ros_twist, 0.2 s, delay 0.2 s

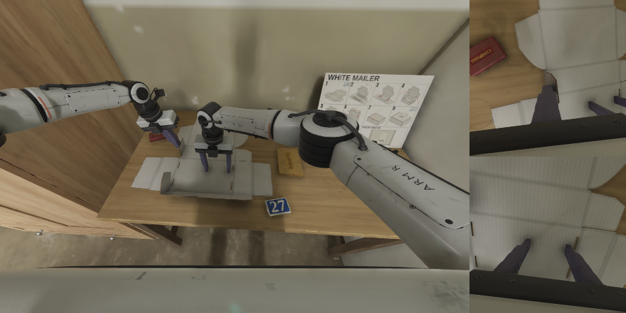R 495 72 15, -6 1 -100, -7 -100 0, 80. L 589 244 60, 10 -18 -98, -6 -98 17, 0. Base. Head 0 53. Camera 141 0 560, 61 0 -79, 0 -100 0

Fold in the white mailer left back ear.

right_twist: {linear: {x: 0.000, y: 0.000, z: 0.000}, angular: {x: 0.00, y: 0.00, z: 0.00}}
right_gripper: {position: 0.080}
left_twist: {linear: {x: -0.001, y: -0.100, z: -0.090}, angular: {x: -0.18, y: 0.02, z: 0.00}}
left_gripper: {position: 0.000}
cmd_vel: {linear: {x: 0.000, y: 0.000}, angular: {z: 0.00}}
head: {pan: 0.00, tilt: 0.00}
